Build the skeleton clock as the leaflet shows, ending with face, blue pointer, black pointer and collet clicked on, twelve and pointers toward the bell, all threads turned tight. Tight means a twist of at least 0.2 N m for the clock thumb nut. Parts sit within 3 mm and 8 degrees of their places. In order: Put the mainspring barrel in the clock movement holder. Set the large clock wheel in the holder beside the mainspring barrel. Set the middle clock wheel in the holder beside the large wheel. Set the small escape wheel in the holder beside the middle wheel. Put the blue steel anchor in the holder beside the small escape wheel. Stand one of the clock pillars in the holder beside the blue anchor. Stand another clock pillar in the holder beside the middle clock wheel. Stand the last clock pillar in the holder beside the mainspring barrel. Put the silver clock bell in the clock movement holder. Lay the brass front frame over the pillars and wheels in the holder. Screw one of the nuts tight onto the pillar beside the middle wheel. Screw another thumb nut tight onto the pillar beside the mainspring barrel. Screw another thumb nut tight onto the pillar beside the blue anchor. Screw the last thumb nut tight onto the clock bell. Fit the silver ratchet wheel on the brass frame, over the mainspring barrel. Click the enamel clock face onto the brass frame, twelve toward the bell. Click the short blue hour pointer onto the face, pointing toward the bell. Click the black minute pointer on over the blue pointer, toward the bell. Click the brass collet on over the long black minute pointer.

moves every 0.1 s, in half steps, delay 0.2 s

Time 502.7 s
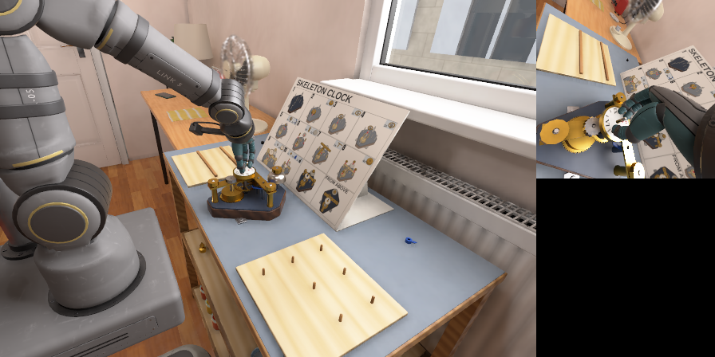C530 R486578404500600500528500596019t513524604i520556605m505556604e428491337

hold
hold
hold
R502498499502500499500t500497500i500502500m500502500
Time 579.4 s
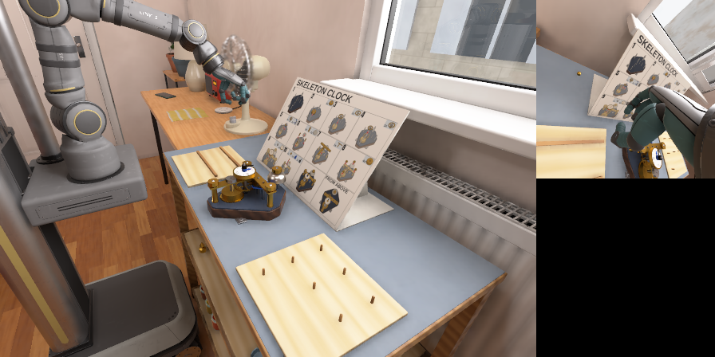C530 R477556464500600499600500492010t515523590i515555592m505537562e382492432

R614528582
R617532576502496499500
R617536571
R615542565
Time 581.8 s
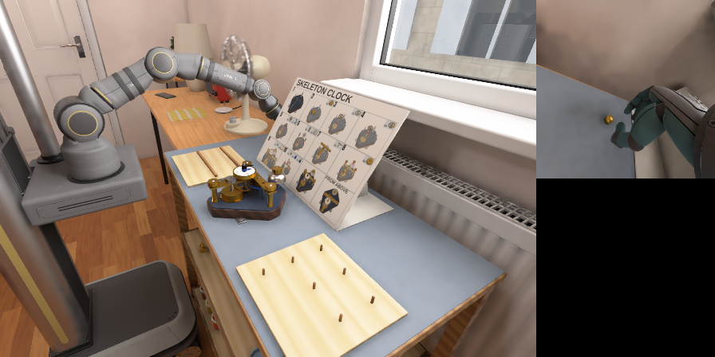C530 R519598495500600500600500497010t515523590i515555592m505537562e423528465

R494528518
R496532509t500499500i500501500
R498530504
R500522500
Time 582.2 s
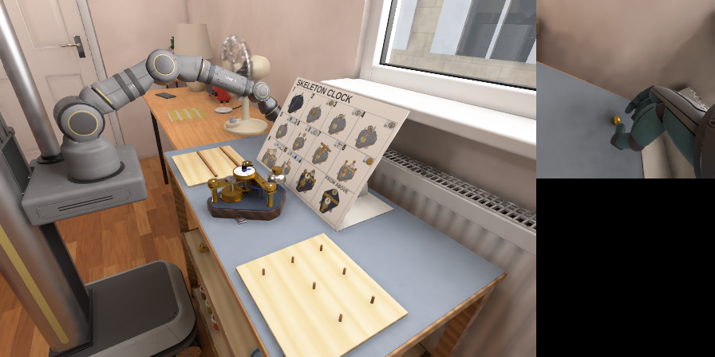C530 R519601498500600500600500498013t514521590i514557591m505537562e423530467

R500516500
R502512499
hold
hold
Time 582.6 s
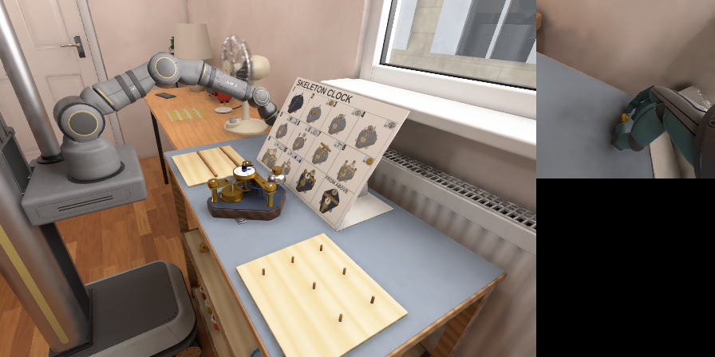C530 R519605498500600500600500497013t514521590i514558591m505537562e424532468

R499502498
hold
hold
Ri499501501
R499504498
hold
R499506498
Ri499501502
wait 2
R501504497
R501502497
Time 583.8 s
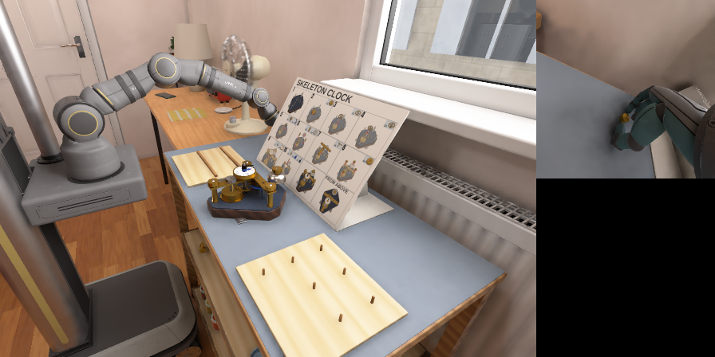C530 R519605498500600500600500498013t514521590i514557591m505537562e424532468

Ri499502502
R499502498
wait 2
R500502496t501505500i501495500
R500502493
Ri501494500
Ri500495500
Rt500501500i500495500
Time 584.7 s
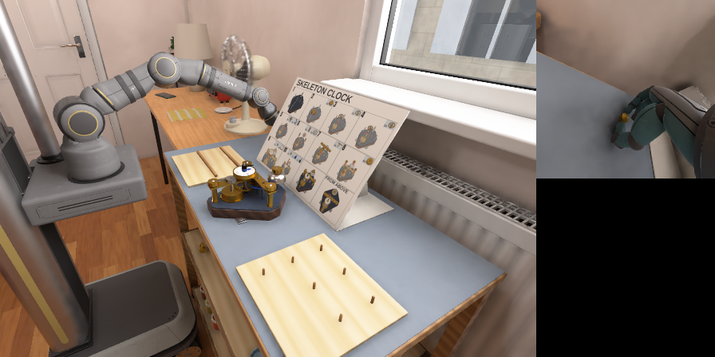C530 R519605498500600500600500497009t515524590i515555592m505537562e424532468

Rt500501500i500495500
Rt500499500i500499500
Rt500500499i500499499m500500499
Rm501500497
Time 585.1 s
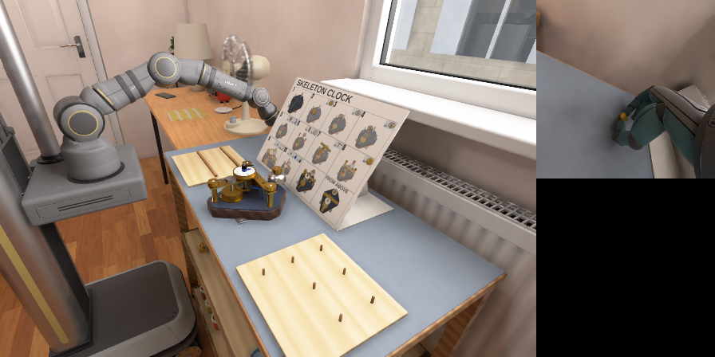C530 R519605497500600500600500497005t515526590i515550592m505537562e424532467

Rt500502499i500498499
R500500500i500498500m500500497
Rm500500498
Rt500502500
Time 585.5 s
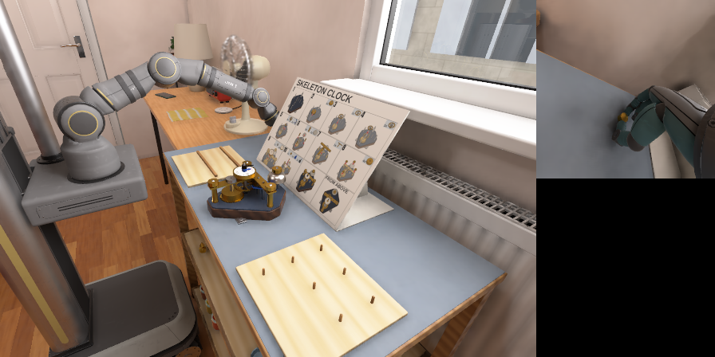C530 R519605497500600500600500497005t515526590i515549591m506537560e424532467

Rm500500499
hold
Ri500498500
hold
R500492500
R499480498
R491466494t500503499i500497499
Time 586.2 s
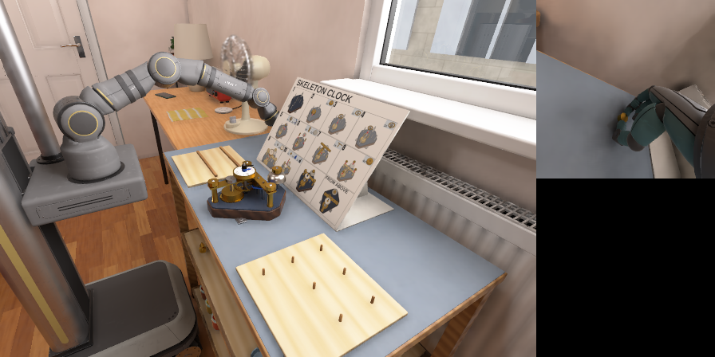C530 R519605497500600500600500497004t515526590i515549592m505537558e424532467

R480454487
R456446475
R434440461
R412440449
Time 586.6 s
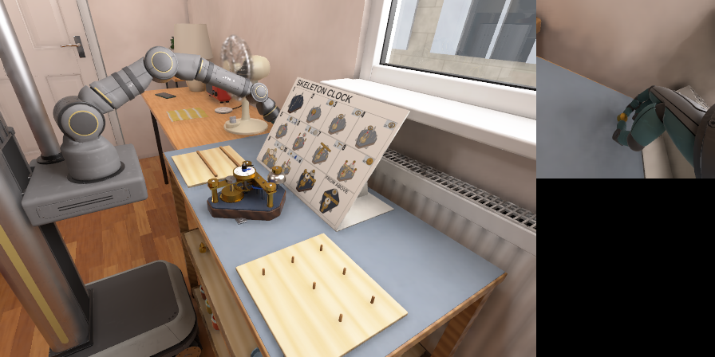C530 R517600496500600500600500497004t515526590i515549592m505537558e422528467

R399442440
R392448433
R389450427
R391452422
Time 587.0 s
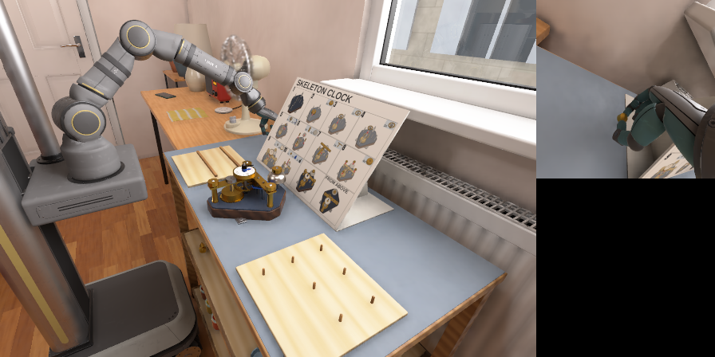C530 R503590488501600500600499497004t514526590i515549592m505537558e411512464

R395454417
R402456410499502503500
R409458403
R421460396499504503500
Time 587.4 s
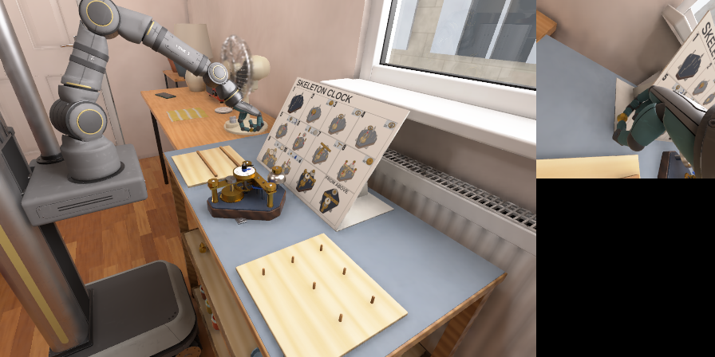C530 R485582476501600500600499498004t514526590i515549592m505537558e395499454

R434462386499504503500
R456464376499506503500
R476466369498506501500e453506379
R500468366498508501500e465510406
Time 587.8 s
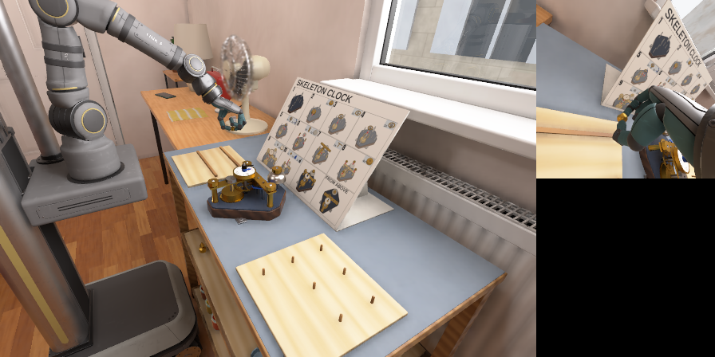C530 R472575459500600501600500496004t514526590i515549592m505537558e383492433

R516472366498508501500
R533478367498508501500
R543484368498508501500
R552488371498508501500e525510473
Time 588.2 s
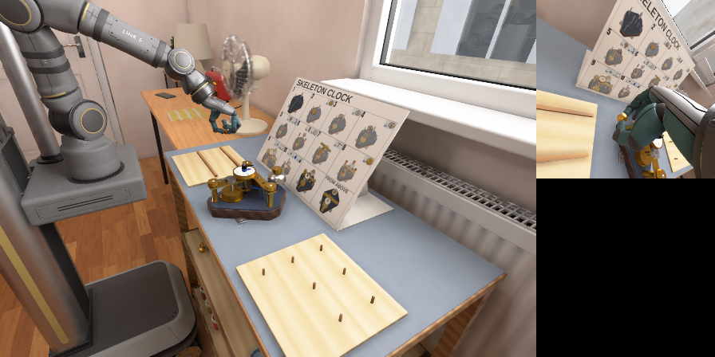C530 R472570437500600500600500492004t514526590i515549592m505537558e377493416

R555492376500508500500
R555498388
R551504400499506498500
R540514424497506499500
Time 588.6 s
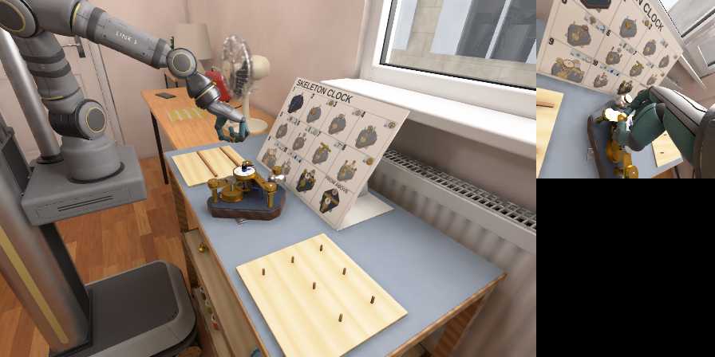C530 R480568416499600501599501488004t514526590i515548592m505537558e379495410

R528522447
R517524471
R509522488
R505518497
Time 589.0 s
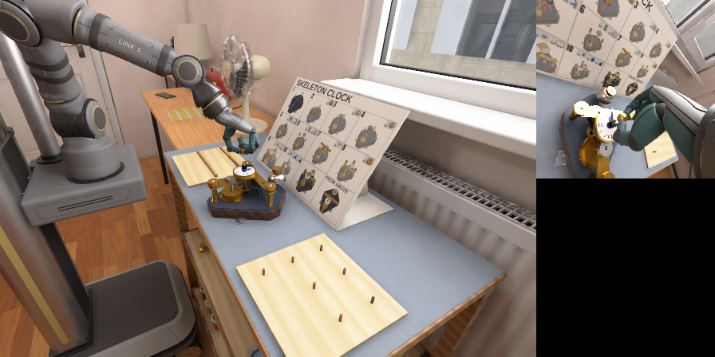C530 R486571404500600500599500485004t514526590i515548592m505537558e385498404

R503514501
hold
R500504500
hold
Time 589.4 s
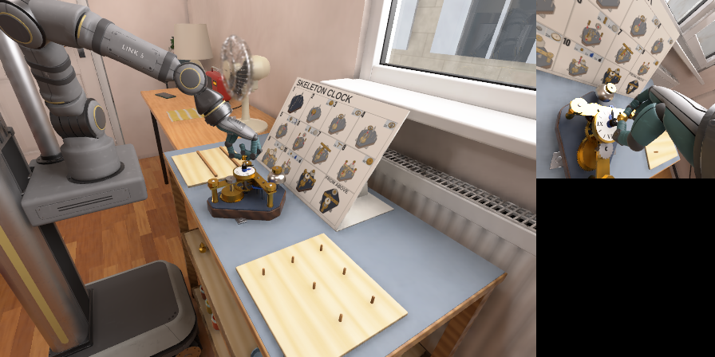C530 R487574403500600500599500485004t514526590i515548592m505537558e387499403

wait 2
R500502500
R500506500
R499508498
R500510500
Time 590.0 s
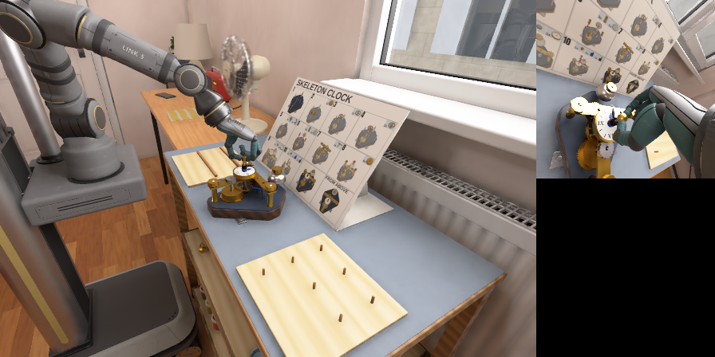C530 R487574403500600500599500485004t514526590i515548592m505537558e387499403

R500508500
R501508502
R501506502
R500506500
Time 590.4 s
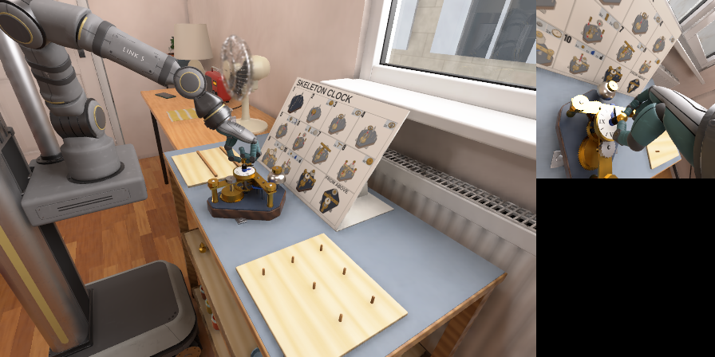C530 R487575402500600500599500485004t514526590i515548592m505537558e388499403

R502504499
R502504499
hold
hold
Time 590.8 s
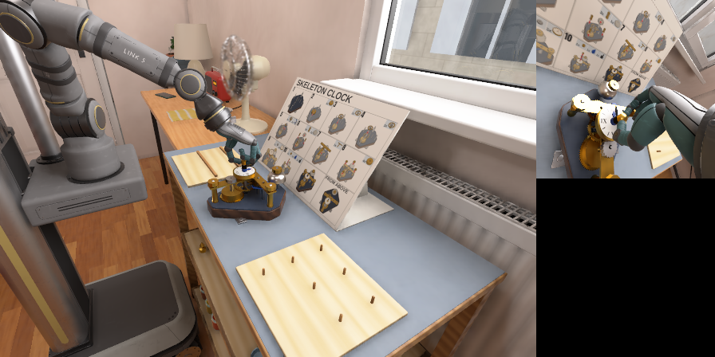C530 R486576402500600500599500485004t514526590i515549592m505537558e388499403

hold
R500502500
R500504500
hold
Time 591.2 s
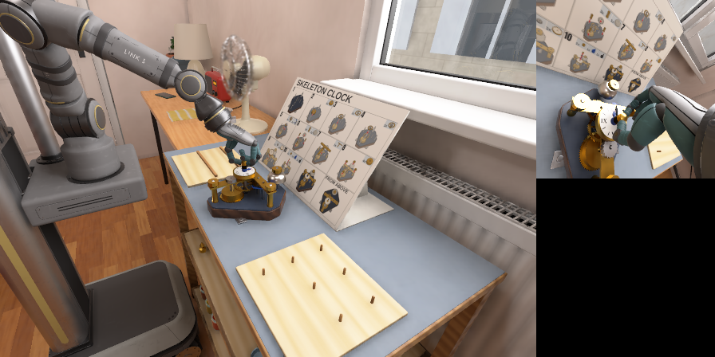C530 R487577402500600500599500485004t514526590i515549592m505537558e388499403

hold
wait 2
Rt501502500i500498499
Rt500501500i500499500
Rt500499500i500501500
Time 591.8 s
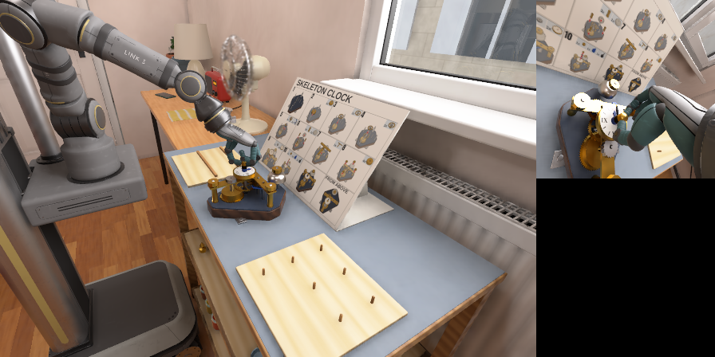C530 R487577402500600500599500485003t515527590i515548592m505537558e388499403

Rt500498500
Rt500498500i500502500
Rt500497500i500503500
Rt499496500i499504500
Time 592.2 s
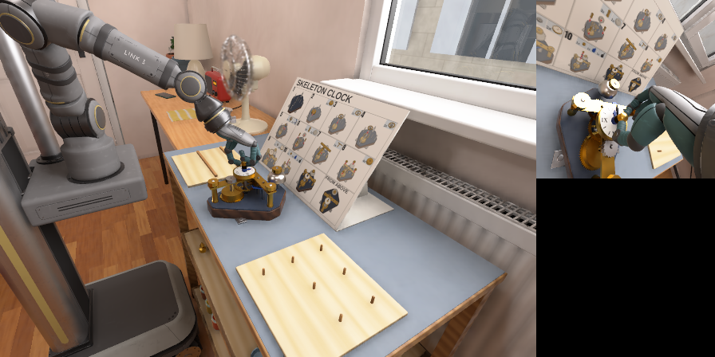C530 R486577402500600500599500485005t515525590i515550592m505537558e388499403

Rt500498500i499505500m500500502
Rm500500503
Rt500501500m500500504
hold
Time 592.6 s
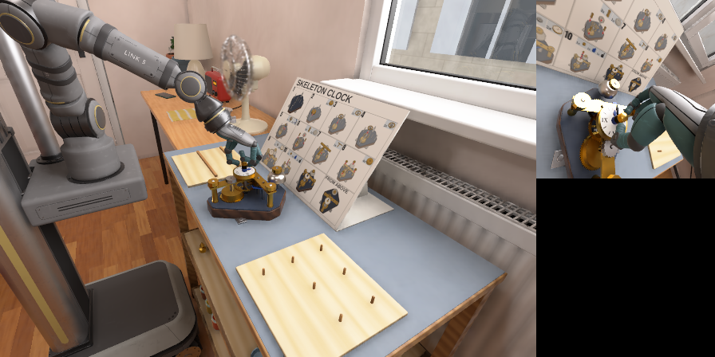C530 R486577402500600500599500485011t514522590i514554592m505537558e388499403

hold
Rm500500501
R501498502
R501496502
R501490502
R501484502
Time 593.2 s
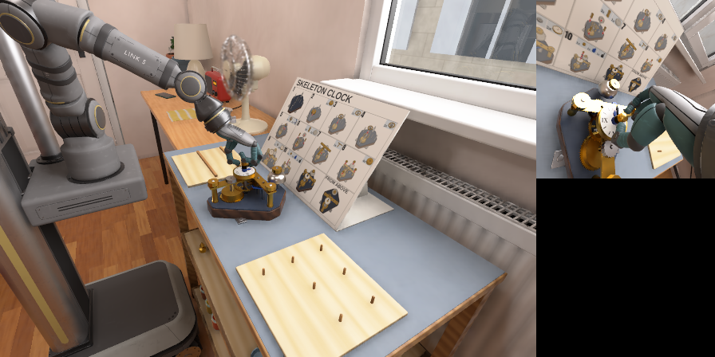C530 R486577402500600500599500485011t514523590i514556592m505537562e388499403

R502480499
R502480499
hold
R501492502
